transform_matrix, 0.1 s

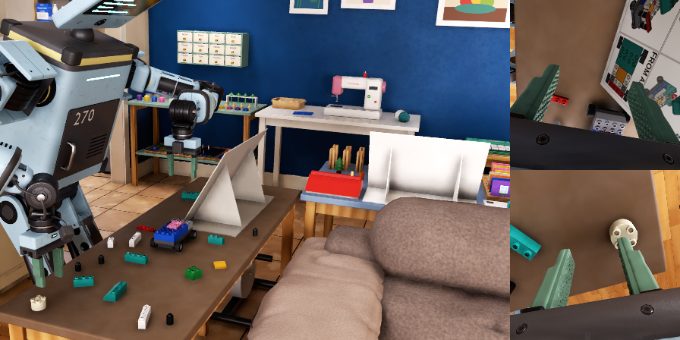R 282 -457 65, 1 0 -100, -11 -99 0, 45. L 330 147 158, 0 0 -100, 100 1 0, 70. Base. Camera 1056 -1364 655, -29 92 -28, 95 31 4
right matrix: 0.994 -0.107 0.011 0.282 -0.107 -0.994 0.001 -0.457 0.011 -0.002 -1.000 0.065; gripper: 0.045
left matrix: -0.006 1.000 -0.005 0.330 1.000 0.006 -0.003 0.147 -0.003 -0.005 -1.000 0.158; gripper: 0.070
base: 0.000 0.000 0.000

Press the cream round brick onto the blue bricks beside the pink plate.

right matrix: 0.993 -0.114 0.011 0.275 -0.114 -0.993 -0.005 -0.484 0.012 0.004 -1.000 0.056
